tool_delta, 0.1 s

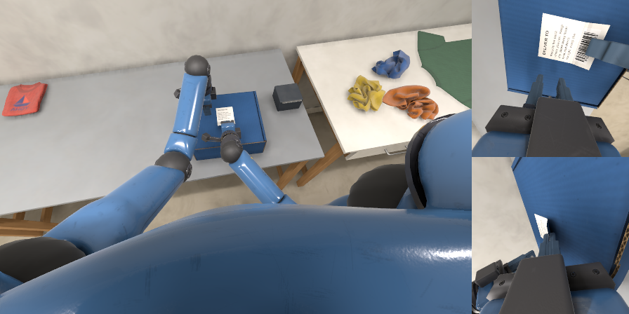R -37 689 455, -11 53 84, 7 85 -53, 0. L -121 657 510, -1 100 8, 13 8 -99, 30. Base. Camera 1629, 0 92 40, 100 0 0

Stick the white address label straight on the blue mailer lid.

R500499500500500500504 L520498505497500500500 B500500500
